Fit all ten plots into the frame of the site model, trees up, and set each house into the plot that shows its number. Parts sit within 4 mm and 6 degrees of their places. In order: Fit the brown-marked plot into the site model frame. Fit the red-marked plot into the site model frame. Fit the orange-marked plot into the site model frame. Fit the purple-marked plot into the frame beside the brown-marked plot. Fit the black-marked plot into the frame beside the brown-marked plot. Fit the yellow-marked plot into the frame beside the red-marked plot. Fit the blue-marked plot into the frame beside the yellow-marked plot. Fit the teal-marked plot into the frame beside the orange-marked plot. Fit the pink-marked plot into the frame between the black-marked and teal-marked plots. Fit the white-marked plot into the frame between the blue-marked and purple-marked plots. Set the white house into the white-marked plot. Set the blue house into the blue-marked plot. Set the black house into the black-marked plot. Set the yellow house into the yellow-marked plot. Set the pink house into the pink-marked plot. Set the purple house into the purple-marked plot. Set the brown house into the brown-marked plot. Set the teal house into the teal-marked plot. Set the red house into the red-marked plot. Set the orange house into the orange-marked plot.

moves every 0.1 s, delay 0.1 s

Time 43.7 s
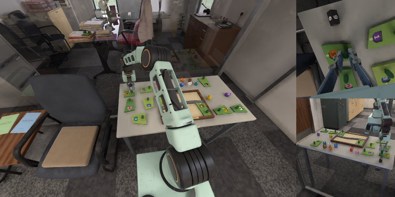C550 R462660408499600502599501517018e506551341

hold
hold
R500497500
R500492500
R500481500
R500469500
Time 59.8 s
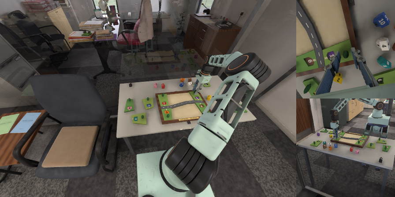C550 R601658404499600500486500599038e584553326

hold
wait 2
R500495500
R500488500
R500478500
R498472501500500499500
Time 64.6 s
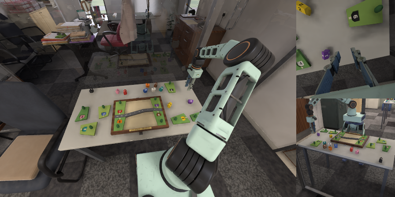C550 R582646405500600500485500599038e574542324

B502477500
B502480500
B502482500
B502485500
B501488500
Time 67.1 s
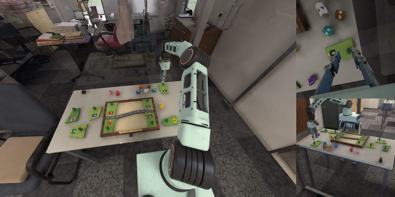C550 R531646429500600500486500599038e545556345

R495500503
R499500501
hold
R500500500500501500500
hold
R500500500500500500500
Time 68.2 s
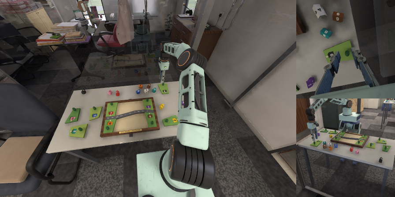C550 R530649431500600500487500599038e544559347

R511525502
R504522501
R501515500
R500509499
R500504500
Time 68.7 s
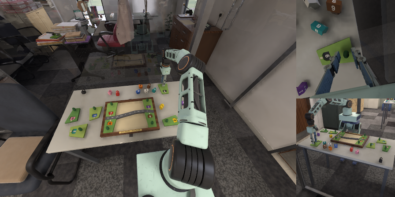C550 R534659432500600500486500599038e546565348

hold
hold
hold
R500499500500500500472
hold
R500500500
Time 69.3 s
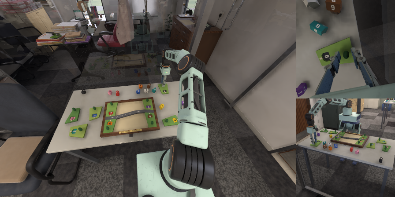C550 R534660432500600500486500599033e546565348

hold
hold
hold
hold
hold
R500497501
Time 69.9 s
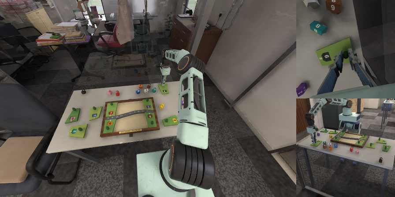C550 R534660432500600500486500599017e546565348

R500491501
R500479501
R500465500500501500500
R498458493500506500500e504475491
R493460484500514500500
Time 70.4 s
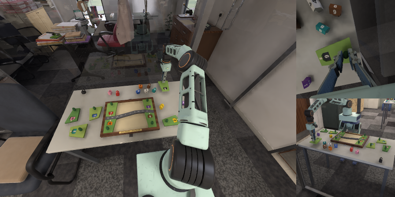C550 R534649432500600501488499599017e545561347

R487470473500524500500
R482482462499534500500
R480492455499539500500
R479497453499541500500
R478500452499542501500
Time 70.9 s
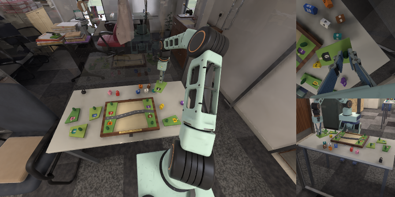C550 R525637413500600502544498590017e546537335

R478501452499542501500
R479500452499542501500
R479499453499542500500
R479499452499542500500
R479500453500542501500
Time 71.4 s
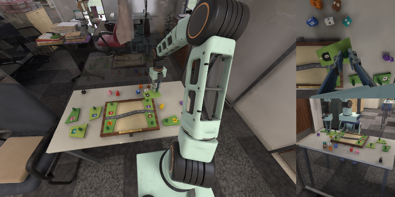C550 R513637387500600503595499531017e536518318

R479500453501542502500
R479499452501542502500
R478499451500542502500
R478500451500541502500
R479500451501542502500
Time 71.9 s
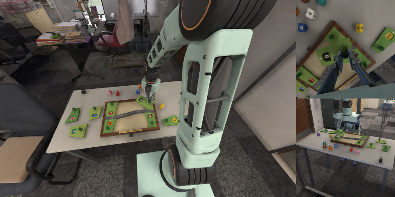C550 R501637360499600506588504453017e525507300

R478500451501543502500
R478501452501541503500
R480505454501539503500
R483512461501534503500
R488522474500524503500
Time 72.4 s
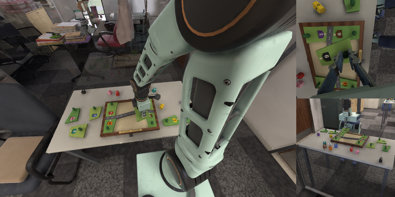C550 R490639334499599510531510406017e520501282

R493525486500513502500
R497519495500505501500
R499511499
hold
R500500500
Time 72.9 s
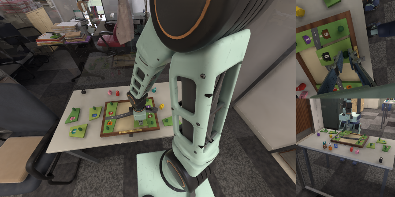C550 R487649328499599510514510402017e514503286

hold
hold
R501507501501500499500
R502514501502500498500
R501514500e489506513
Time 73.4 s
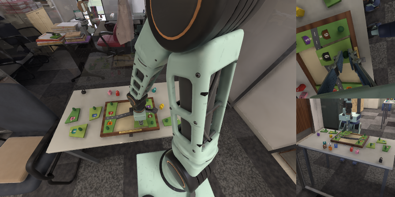C550 R487651328500599511514511402017e513504288

R500510500e494504511
R501506500e496503506
R500504499
R501502497
R502501497
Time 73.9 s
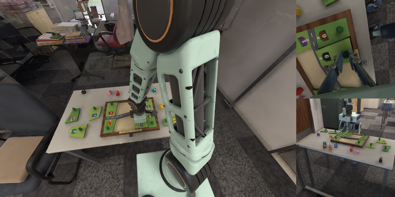C550 R487656328500599512514512402017e509506292

R502500499498500500500
R501500500496500499500
R500501501495500499500
R500501501496500500500
R500502501496500500500
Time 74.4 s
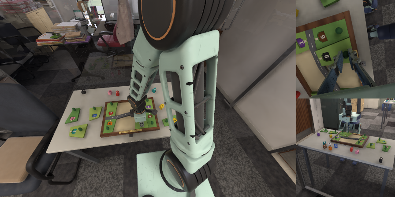C550 R488656328501600506515506401017e510507295

R500503501497500500500
R500504501
R501504501
hold
hold
